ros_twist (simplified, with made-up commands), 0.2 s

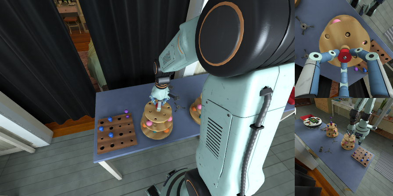R 372 -102 217, 0 1 -100, 11 99 1, 28, tips 0 -21 146, 20 12 146, -19 11 146. Base. Camera 40 170 745, 58 -34 -74, -51 -86 0

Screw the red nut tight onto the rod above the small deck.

twist: {linear: {x: 0.000, y: 0.000, z: -0.026}, angular: {x: 0.00, y: 0.00, z: 0.00}}
gripper: {position: 0.013}
thumb: {thumb_x: 0.000, thumb_y: 0.000, thumb_z: 0.000}
index: {index_x: 0.000, index_y: 0.000, index_z: 0.000}
middle: {middle_x: 0.000, middle_y: 0.000, middle_z: 0.000}
cmd_vel: {linear: {x: 0.000, y: 0.000}, angular: {z: 0.00}}
